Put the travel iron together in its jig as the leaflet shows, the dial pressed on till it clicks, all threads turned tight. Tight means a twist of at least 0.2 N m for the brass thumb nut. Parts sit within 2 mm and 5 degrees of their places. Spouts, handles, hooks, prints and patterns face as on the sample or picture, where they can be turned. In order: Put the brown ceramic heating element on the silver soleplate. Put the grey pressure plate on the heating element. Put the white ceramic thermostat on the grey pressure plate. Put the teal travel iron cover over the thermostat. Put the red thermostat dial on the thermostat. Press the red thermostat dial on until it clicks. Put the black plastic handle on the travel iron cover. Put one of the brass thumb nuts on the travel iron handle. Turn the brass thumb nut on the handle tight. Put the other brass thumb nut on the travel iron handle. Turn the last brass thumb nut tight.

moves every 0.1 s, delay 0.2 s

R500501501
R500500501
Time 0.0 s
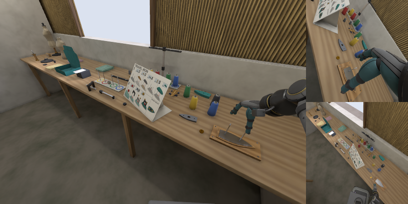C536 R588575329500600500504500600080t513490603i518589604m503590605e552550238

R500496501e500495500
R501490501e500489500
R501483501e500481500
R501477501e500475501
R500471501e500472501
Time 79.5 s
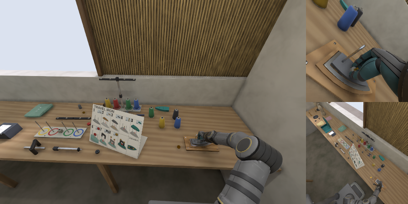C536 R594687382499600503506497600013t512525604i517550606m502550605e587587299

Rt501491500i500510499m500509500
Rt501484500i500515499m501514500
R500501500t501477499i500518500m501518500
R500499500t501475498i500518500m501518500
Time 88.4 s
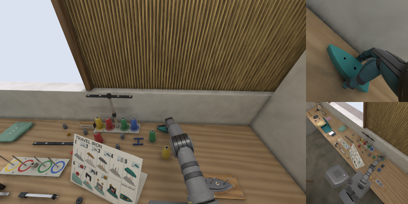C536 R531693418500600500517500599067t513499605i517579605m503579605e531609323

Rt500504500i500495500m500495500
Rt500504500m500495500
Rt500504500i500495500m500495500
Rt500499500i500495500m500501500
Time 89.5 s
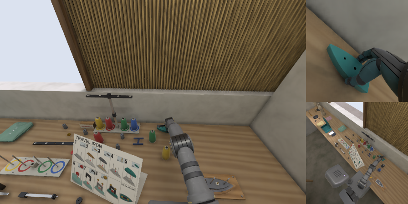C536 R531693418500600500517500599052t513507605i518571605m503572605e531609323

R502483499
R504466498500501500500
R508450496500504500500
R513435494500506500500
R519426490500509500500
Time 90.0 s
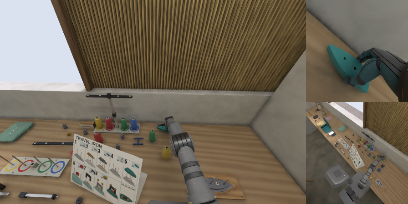C536 R531689417500600499517500599052t513507605i518571605m503572605e531606322

R529426484500514500500
R541436477500522500500
R554453469500531500500
R565472463499538500500
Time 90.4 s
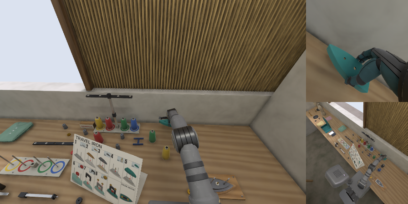C536 R536668415500600500525500597052t513507605i518571605m503572605e531590317

R572486457499543500500
R576494454499545500500
R575498450500547499500
R571499448500547499500
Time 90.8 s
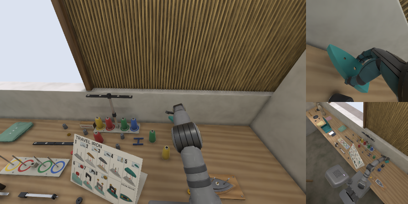C536 R553656405500600499556501583052t513507605i518571605m503572605e529580311

R566500446500548499500
R562501445500548499500
R557501445500548499500
R551501445500548499500
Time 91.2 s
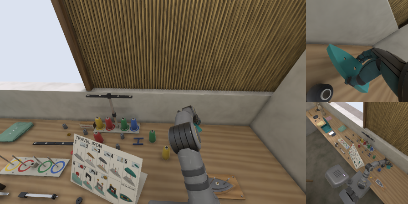C536 R575655390499600500589501546052t513507605i518571605m503572605e526578309

R546501446499548499500
R542501447499548499500
R537501450499548500500
R532501453500548500500
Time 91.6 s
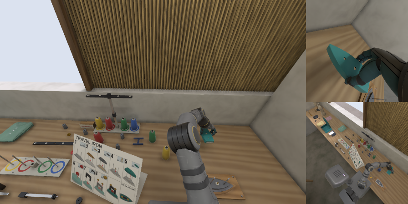C536 R591655374499600500600501498052t513507605i518571605m503572605e526579310

R527500457500547500500
R523500459500547500500
R520499464499547499500
R517498469499547500500
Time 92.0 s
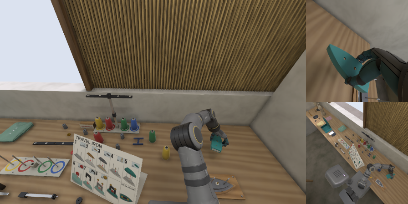C536 R602655359499600500586501449052t513507605i518571605m503572605e530582313

R515496476499547500500
R514493481500547500500
R513492486500544500500
R511492490500539500500
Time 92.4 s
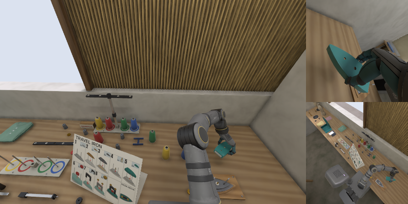C536 R607655349500600500551500414052t513507605i518571605m503572605e538587317

R509492495500531500500
R507494498500522500500
R505495499500514500500
hold
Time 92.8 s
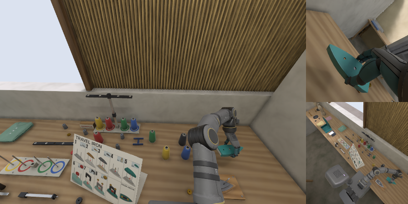C536 R611652345500600501510501400052t513507605i518571605m503572605e549591319

hold
hold
R500501500
hold
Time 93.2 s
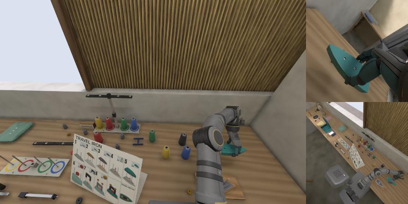C536 R612650345500600500497500400052t513507605i518571605m503572605e553593319

hold
hold
hold
R500501500
hold
R499501500500501500500
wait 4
B497502500
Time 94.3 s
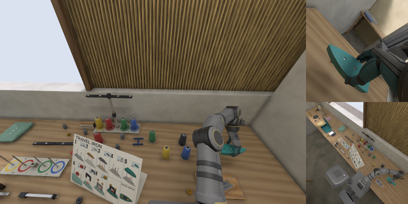C536 R612651345500600500497500400052t513507605i518571605m503572605e553593319

B487508500
B473517500
B460525500
B452530501
B450532501
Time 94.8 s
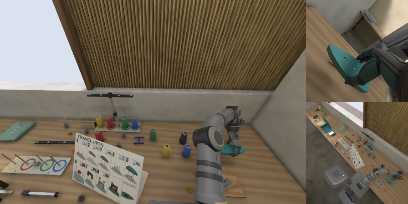C536 R610651343500600500497500400052t513507605i518571605m503572605e551593316

Ri499479497m501488498 B453530501
B462524500
B474516500
B488508500
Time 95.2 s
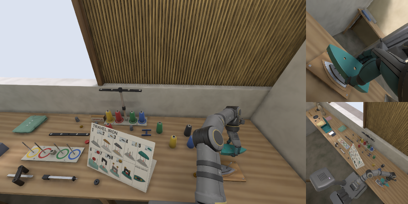C536 R608650344500600501495501400052t513507605i518571605m503572605e549592319

hold
hold
hold
hold
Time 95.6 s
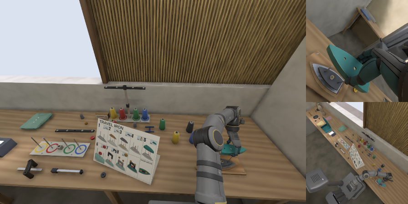C536 R607653345500600501496501400052t513506605i517571605m504572605e548596319

hold
hold
R500511500
R501521500
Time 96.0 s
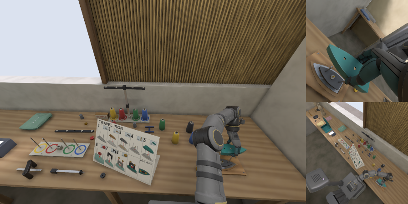C536 R606654344500600500496500400052t513506605i517571605m504572605e547596318

R501533500500499499500
R501538499
R501535499501499499500
R500529499
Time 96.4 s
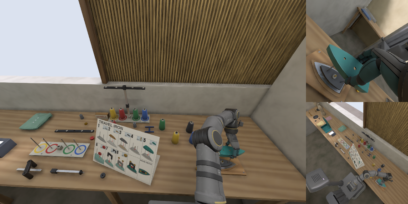C536 R607660344501600500497500400052t513506605i517571605m504572605e547598319

R501518500501500499500
hold
hold
hold
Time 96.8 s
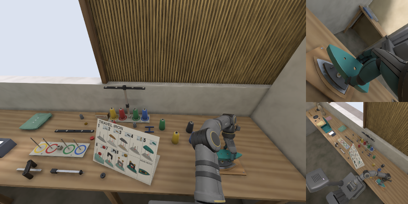C536 R607668344501600501497501400052t513506605i517571605m504572605e547601320

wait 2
R500503500
R500505500
R500507500500501500500
R500507500
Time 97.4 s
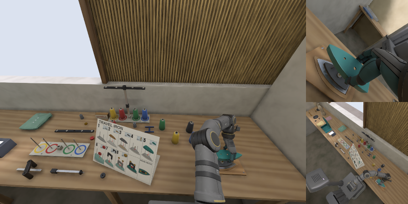C536 R607669344502600501497501400052t513506605i517571605m504572605e547602320

R500507500
R500508500
R500508500
R500508500
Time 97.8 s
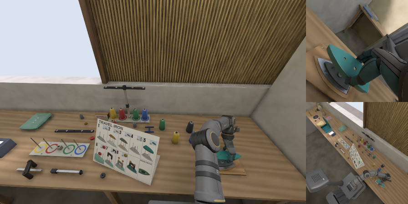C536 R607671344502600501496501400052t513506605i517571605m504572605e547603320

R500508500
R500508500
R500508500
R500507500
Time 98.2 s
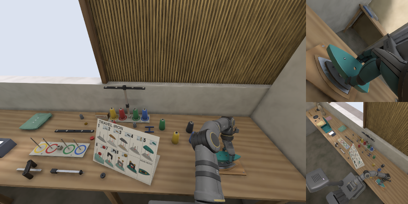C536 R607673344502600501496501400052t513506605i517571605m504572605e548604321

R500507500
R500507500
R500506500
hold
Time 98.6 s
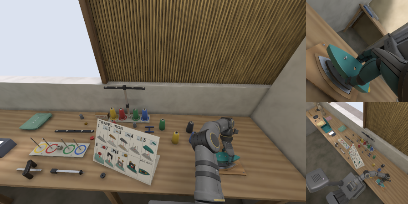C536 R607675344502600501496501400052t513506605i517571605m504572605e548605321

hold
hold
hold
R500507500
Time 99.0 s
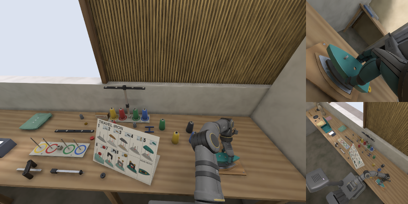C536 R607676344502600501496501400052t513506605i517571605m504572605e548605321

R500514500
R500524500500500499500
R500531500
R500533500
R500530500500500499500
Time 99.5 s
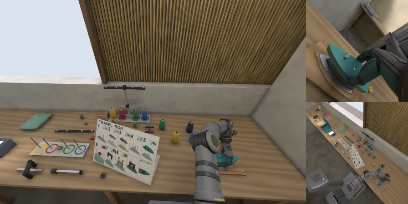C536 R607679344502600501496501400052t513506605i517571605m504572605e549607321

R500523500
R500515500500500499500
R500509500
hold
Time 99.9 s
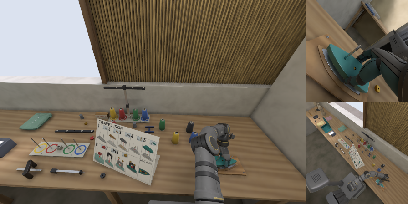C536 R607688344503600501496501400052t513506605i517571605m504572605e550612322

hold
hold
hold
Rt501516498i499490499m500494499
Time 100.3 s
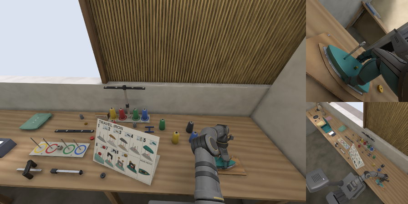C536 R607690344504600501496501400052t513506605i517571605m504572605e550613322

Rt499500500i500499500m500499500
Rt500499500i500501500m500501500
Rt500499500i500502500m500502500
Rt500499500i500502500m500502500
Rt500498500i500503500m500503500
Rt500492500i500508500m500508500
Rt500493500i500508500
hold
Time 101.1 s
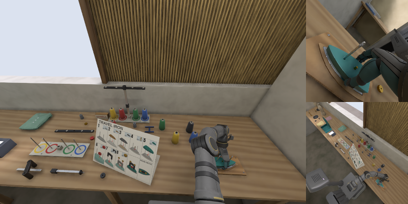C536 R607690344504600501496501400060t513503605i517574605m504575605e550613322

Rt500499500
R501495500
R500483500
R500466500
R500449500
